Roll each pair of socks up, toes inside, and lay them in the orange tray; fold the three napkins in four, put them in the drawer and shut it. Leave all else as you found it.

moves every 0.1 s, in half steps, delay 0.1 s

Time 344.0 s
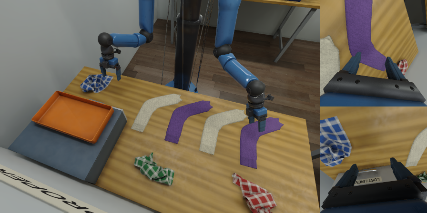C557 R418681425490596473594500466094e474657495 L627698342527584453510449414071e589655446

R470488518 L551500502498522472500
R482494512498500501500 L551500504498522472496
R492498506 L550500506499520473500
L550500508502520471500
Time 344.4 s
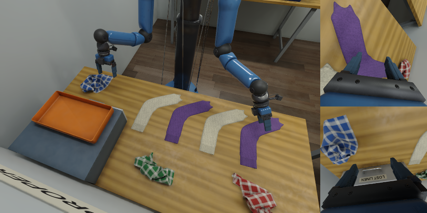C557 R412679429489595471594500467094e472657495 L638698342535577447485449415067e590655448

L549500510502520471500
L547498509502520471496
L545498511504518470500
L544498513504518470500
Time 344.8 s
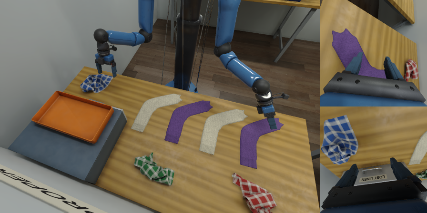C557 R412679429489595471594500466094e472657495 L649698344543570443461457419063e591656451

L544496515504518470500
L543496517506516471496
L543496517507514469500
L541496516507514469500
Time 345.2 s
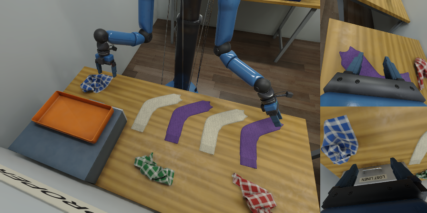C557 R412679429489595471594500466094e472657495 L658698348550562440443471423059e591656453

L539494517509514469500
L536496519508514471497
L532502518508512473500
L525510515507510477500
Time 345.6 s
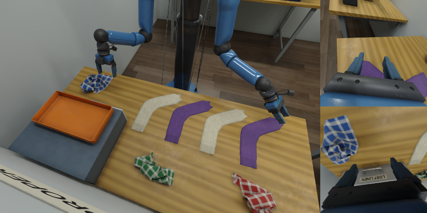C557 R412679429489595471594500466094e472657495 L667697351556554437430491429056e591656455

L516522511504506485500
L509534505502504492500
L506542502
L502546501
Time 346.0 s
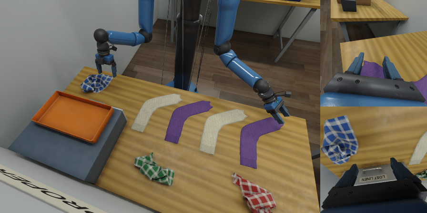C557 R412679429489595471594500466094e472657495 L670703353559550436426500432056e591656456

L500544500
L500536500
L499526502
L499514502
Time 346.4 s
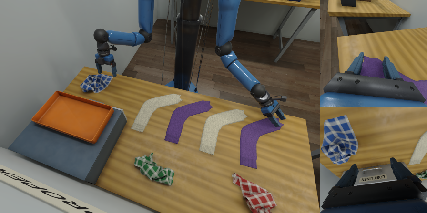C557 R412679429489595471594500466094e472657495 L670712353559550436426500432056e593656453

L500506500
L500502500
hold
hold
L498502499
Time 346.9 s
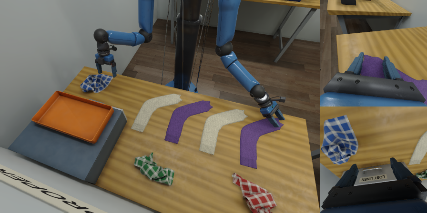C557 R412679429489595471594500466094e472657495 L670713353559550436427500432056e593656453

L498510499
L498514499
L496516499
L496512499
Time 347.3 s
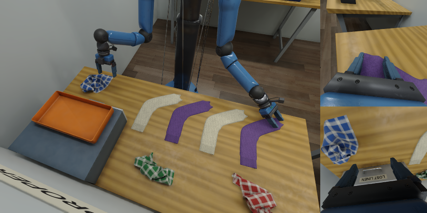C557 R412679429489595471594500466094e472657495 L670716353559550436427500432056e594656452

hold
hold
L500504500
hold
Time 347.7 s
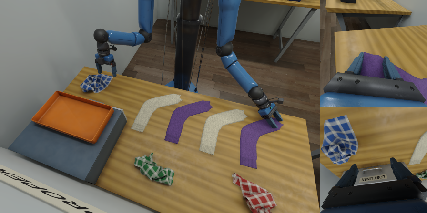C557 R412679429489595471594500466094e472657495 L669716353559550436426500432056e594656452

hold
L500506500
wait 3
L500506500502500501492
L498506499
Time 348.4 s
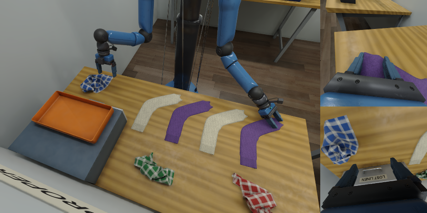C557 R412679429489595471594500466094e472657495 L669716353559549436427500432056e594656451

L495506496502500501490
L495506494
L495506496502500501490
L495506496502500501490
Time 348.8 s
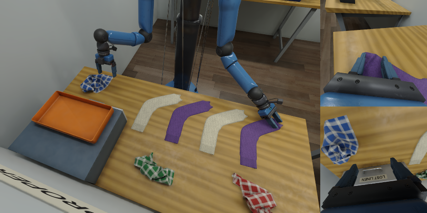C557 R412679429489595471594500466094e472657495 L668716352559549436426500432039e594655451

L495506496502500501495
L495508496
L495508496502500501494
L493508496
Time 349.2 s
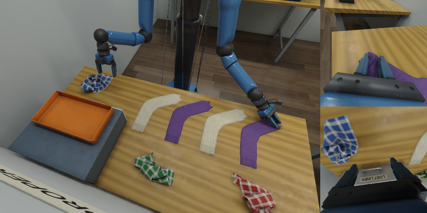C557 R412679429489595471594500466094e472657495 L667716351559549436426500432026e594655451

L495508496502500501494
L495508496
L495508496502500501494
L495508496
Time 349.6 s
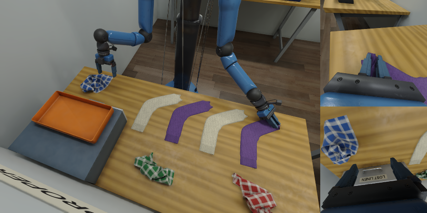C557 R412679429489595471594500466094e472657495 L666716350559549436426500432013e594655450

L495508496503500503496
L493508494
L495508496502500501495
hold
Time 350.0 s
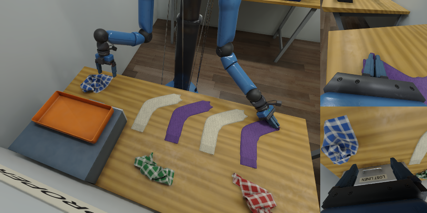C557 R412679429489595471594500466094e472657495 L665716349559550436426500432006e594655450

hold
hold
L498510501
hold
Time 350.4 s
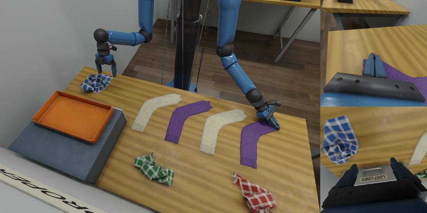C557 R412679429489595471594500466094e472657495 L665716349559549436426500432006e594655450

hold
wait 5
L501502498500500500500
L500504500
L499504502501500502500
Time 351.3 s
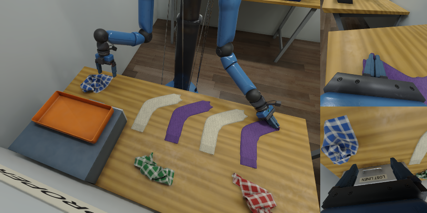C557 R412679429489595471594500466094e472657495 L665716349559549436426500432006e594655450

L498498501
L498490501
L498478499
L497468495
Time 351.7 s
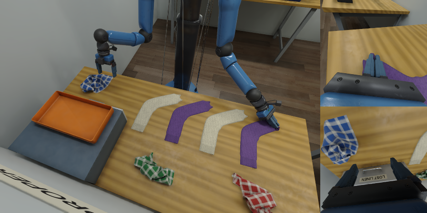C557 R412679429489595471594500466094e472657495 L665715349559550436426500432006e593655450

L494460492499500498500
L488454490497500497500
L484448485497498497500
L481444480495498496500
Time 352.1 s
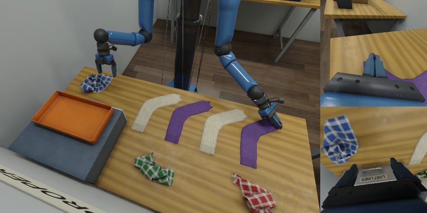C557 R412679429489595471594500466094e472657495 L663706347560548436427500432006e592656452

L478440477495500496500
L476438476495500494500
L474436474493500494500
L474436474493500494500
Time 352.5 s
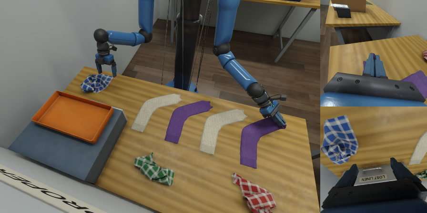C557 R412679429489595471594500466094e472657495 L658693342562544435427500431006e590656453

L474436476493500494500
L474438476493498496500
L474438474495498496500
L476436474495500494500
